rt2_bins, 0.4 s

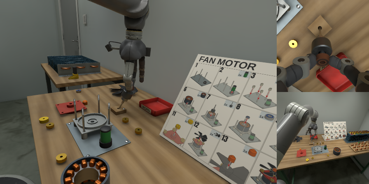R 625 -395 926, 3 7 -100, 80 60 7, 19, tips 0 -23 175, 30 95 177, 0 20 177, -30 95 176. Camera 222 -852 1111, 66 67 -33, 73 -69 5

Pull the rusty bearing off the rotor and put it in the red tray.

0 127 127 128 132 122 124 247 128 128 128 128 128 128 128 128 128 128 128 128
